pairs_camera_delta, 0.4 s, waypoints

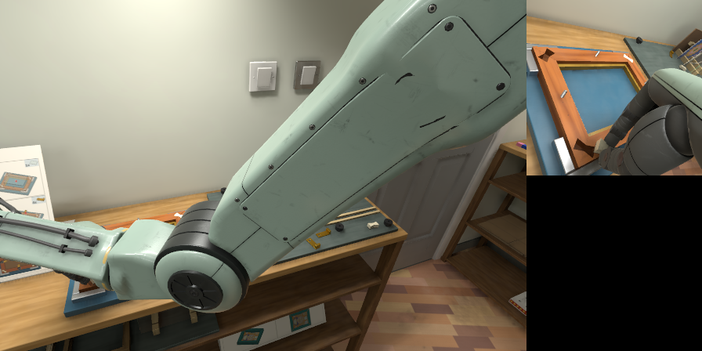R -360 202 605, -4 85 53, 52 -44 74, 0, tips 19 44 148, 22 66 150, 8 54 76, -13 52 67. Base. Camera 588, 5 -85 -52

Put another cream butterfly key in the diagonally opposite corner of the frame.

position x=-16 y=+7 z=+15 rotation rx=+1.9 ry=-1.3 rz=-0.2 thumb thumb_x=+2 thumb_y=+13 thumb_z=-4 index index_x=+2 index_y=-13 index_z=-5 ring ring_x=+0 ring_y=+0 ring_z=+0 | base forward=+0 left=+0 turn_left=+0.0
